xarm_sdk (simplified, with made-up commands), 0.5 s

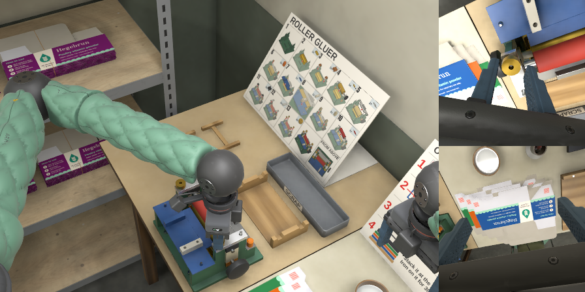R 752 2 303, 0 0 -100, 0 -100 0, 110. L 547 298 154, 0 0 -100, 56 83 0, 33. Base. Camera 226 -247 1103, 35 59 -73, 87 -49 1
right.set_servo_cartesian([751.8, 2.1, 302.9, 179.9, 0.1, 0.0])
right.set_gripper_position(850)
left.set_servo_cartesian([547.3, 298.1, 153.7, 180.0, 0.1, 145.9])
left.set_gripper_position(254)
base.move(0.0, 0.0, 0.0)

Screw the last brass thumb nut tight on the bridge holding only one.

right.set_servo_cartesian([751.5, 2.4, 303.2, 179.9, 0.1, 0.0])
left.set_servo_cartesian([587.6, 379.5, 186.9, 180.0, 0.1, 184.6])
left.set_gripper_position(309)
